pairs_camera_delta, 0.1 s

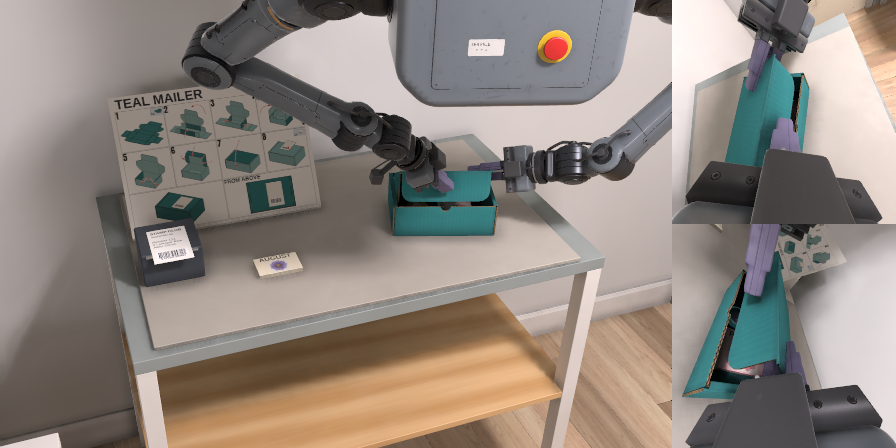R 297 -109 1794, -86 5 50, -8 -100 -3, 9. L 226 -80 1735, 58 40 71, 0 87 -49, 0. Base. Camera 1016, 0 -84 -55

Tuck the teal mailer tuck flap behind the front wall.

R: position x=-1 y=+9 z=-2 rotation rx=+3.9 ry=-0.6 rz=+0.0 grip=-9 | L: position x=-1 y=+9 z=+5 rotation rx=+0.2 ry=-0.2 rz=+0.0 grip=+1 | base forward=+0 left=+0 turn_left=+0.0
